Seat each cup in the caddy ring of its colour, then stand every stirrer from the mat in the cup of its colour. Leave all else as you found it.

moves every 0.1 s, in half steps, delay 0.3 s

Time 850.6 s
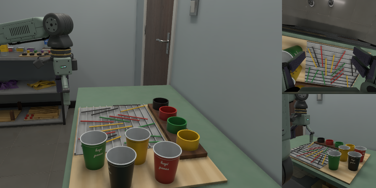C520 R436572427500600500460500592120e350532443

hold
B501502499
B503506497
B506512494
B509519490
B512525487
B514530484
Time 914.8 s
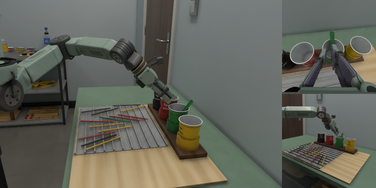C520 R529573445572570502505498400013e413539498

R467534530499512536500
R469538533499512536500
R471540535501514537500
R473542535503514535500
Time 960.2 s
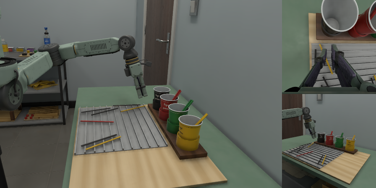C520 R504591495528595489520483403013e397549504

R480524527494506519500
R489514514498504510500
hold
hold
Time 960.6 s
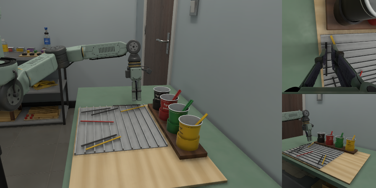C520 R498599504507598480518479404013e405552503

hold
R500510498
R501520496
R501526496
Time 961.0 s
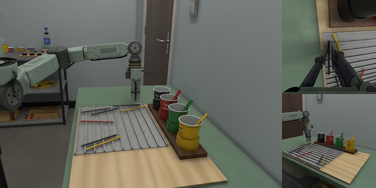C520 R497600505504598480517479404013e406552503

R501524496
R500516498
hold
R500500500
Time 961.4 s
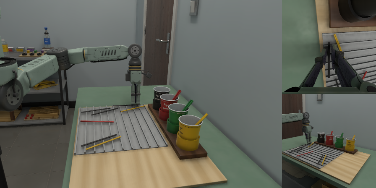C520 R497604504504598480517479404013e406554503

R500500500500498500495
hold
hold
hold
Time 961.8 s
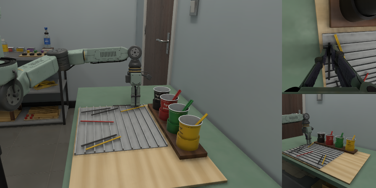C520 R497605504504598480517480404013e406555504

R500496500
R500482500
R500466500
R500458500
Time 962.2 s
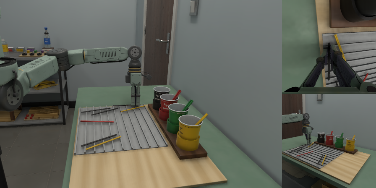C520 R497605504504598480518480404006e406555504

R500460500
R500474498
hold
R500500500
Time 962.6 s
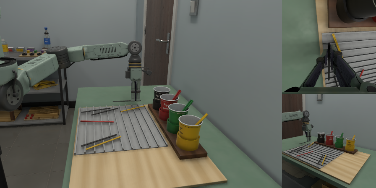C520 R497598504504598480518480404006e406552503

hold
R502498502
R512488502501498494500
R524474503505494487500
R538456503509488477500
